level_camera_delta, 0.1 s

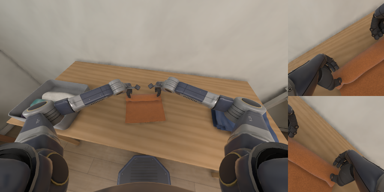R 101 559 469, -9 100 2, -8 -3 100, 28, tips 15 25 125, 21 68 125, 4 68 125, -13 69 122, -28 70 109. L -104 560 455, 9 100 2, -2 2 -100, 27, tips 14 -26 124, 21 -68 125, 4 -68 125, -13 -68 121, -27 -70 109. Base. Head 0 52. Camera 1425, 0 79 62, 100 0 0

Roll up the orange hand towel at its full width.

R500500515501501500501t500500500i500500500m500500500r500500500l500500500 L500500516500500500501t500500500i500501500m500500500r500500500l500500500 B487497502 E501500
